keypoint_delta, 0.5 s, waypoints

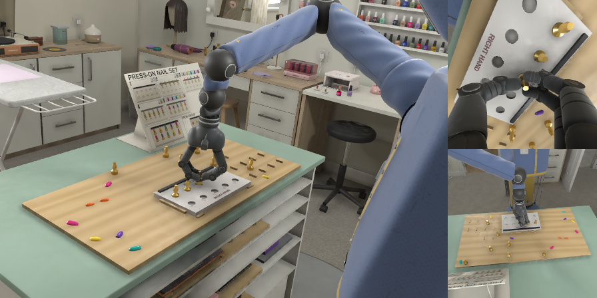R -15 597 1221, -5 100 1, -99 -5 11, 1, tips 0 -13 158, 15 10 160, -15 11 160. Base. Camera 1443, 4 37 93, 100 -9 0

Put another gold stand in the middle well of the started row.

R500507500495501499504501498t500501500i500500500m500499499 B500500500
